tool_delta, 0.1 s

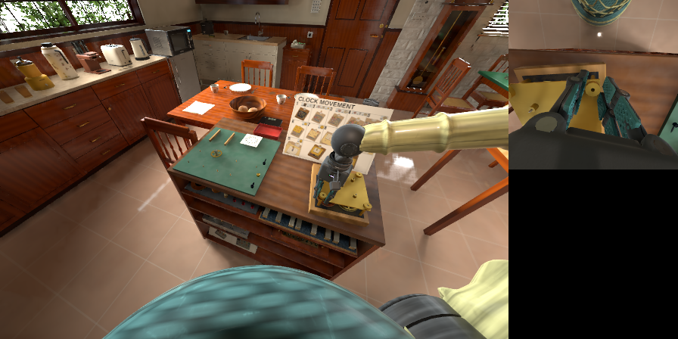R 250 497 365, 0 100 -1, -80 0 59, 28. Base. Camera 605, 0 71 70, 100 0 0

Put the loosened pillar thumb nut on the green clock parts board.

R499500499500500551500 B500500500
